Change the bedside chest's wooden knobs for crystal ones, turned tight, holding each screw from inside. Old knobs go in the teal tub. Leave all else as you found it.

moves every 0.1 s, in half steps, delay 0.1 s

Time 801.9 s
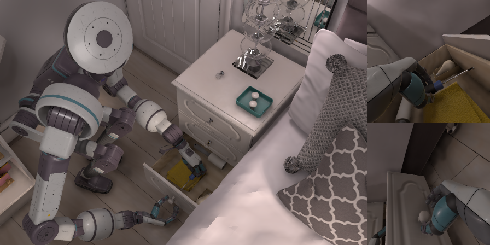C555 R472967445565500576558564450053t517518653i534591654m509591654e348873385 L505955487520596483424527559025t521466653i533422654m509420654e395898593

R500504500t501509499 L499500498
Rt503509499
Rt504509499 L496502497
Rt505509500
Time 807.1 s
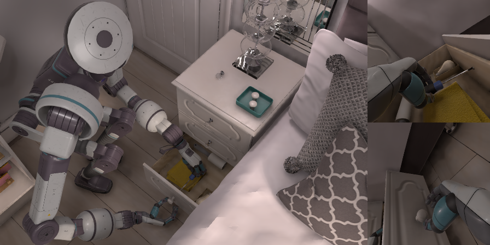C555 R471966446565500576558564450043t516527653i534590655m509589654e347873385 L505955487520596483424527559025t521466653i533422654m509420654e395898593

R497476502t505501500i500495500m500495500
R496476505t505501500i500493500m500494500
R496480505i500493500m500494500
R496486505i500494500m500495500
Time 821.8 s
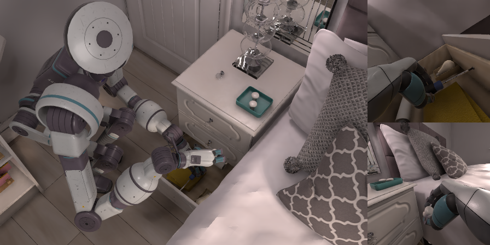C555 R526850458544571554589472464022t522537653i534578654m509580654e395893405 L505955487520596483424527559025t521466653i533422654m510420654e395898593

R529436539488494502500t502530489i498486495m499483493
R528416551486492503500t502529490i498486496m499484493
R523406554482492505500t502526491i498488496m500485494
R515406551482492505500t502529490i497486496m500483493
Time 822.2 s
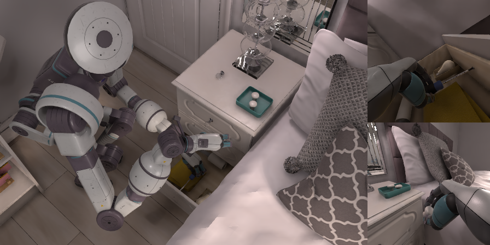C555 R531834467540578548591471471022t522537653i534578654m508580654e423887405 L505955487520596483424527559025t521466653i533422654m510420654e395898593

R511408549482490505500t503533487i497484494m500482492 L499500498
R513408548483490507500t503535486i497483494m499481491
R520414553482490505500m499481492 L496500497
R533426559481488506500
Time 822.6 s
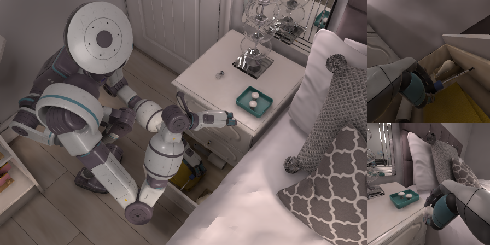C555 R535813479533586539594472482021t522537653i534578654m508580654e453872408 L505955487520596483424527560025t521466653i533422654m510420654e395898593

R546446571481484506500t503532488i497485495m499482492
R557466578480480504500e592424529
R564490583480478502500t503534487i497483494m500481492e570420502
R566508582483478503500e556428498
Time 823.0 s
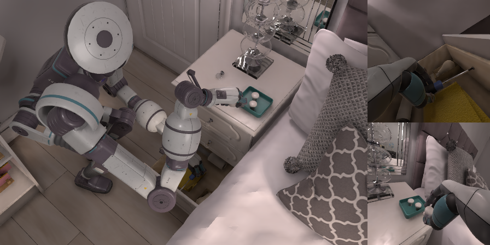C555 R547808496525592529597474501022t522537653i534578654m509580654e474854413 L505955487520596483424527559025t521466653i533422654m510420654e395898593

R567520579485480502500e547432494
R562526575487482501500e538448506
R546532554493488499500e518478513
R528538535498494501500e501496502 L499500498
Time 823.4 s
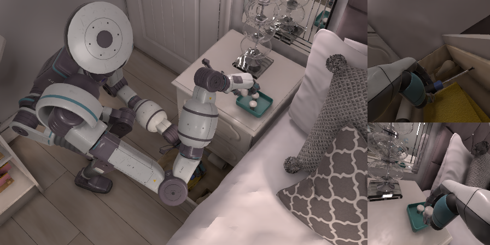C555 R558813508520595523596477513022t522537653i534578654m509580654e483843414 L505955487520596483424527559025t521466653i533422654m510420654e395898593

R514528513502498499500e495500491
L496500497m498517493
Rt503532488i497485495m499482492
Rt502525492i498488496m499485494
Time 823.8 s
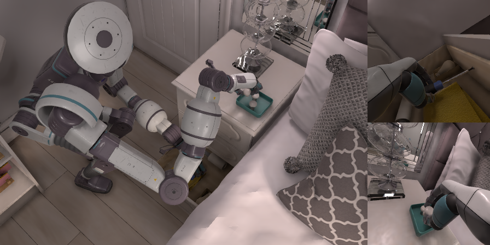C555 R560816510520595523596476514022t522537653i534578654m509580654e482843413 L505955487520596483424527560025t521466653i533422654m509420654e395898593

R500504500t502524492i498489496m499486494 L499500498
R501514502
R504524503
R504530503 L496500497
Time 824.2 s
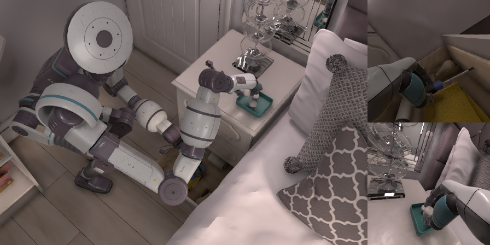C555 R560819510520595523596476513022t522537653i534578654m509580654e481844413 L505955487520596483424527560025t521466653i533422654m509420654e396898594

R503530501
R502518499
R500506500 L499500498
hold
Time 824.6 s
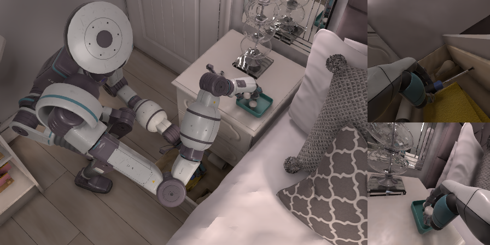C555 R560823511520595524596476514022t522537653i534578654m509580654e480847413 L505955487520596483424527560025t521466653i533422654m509420654e395898594

hold
L496500497
hold
hold
L499500498
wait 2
L496500497
hold
R500502500
R500504500
R500506500
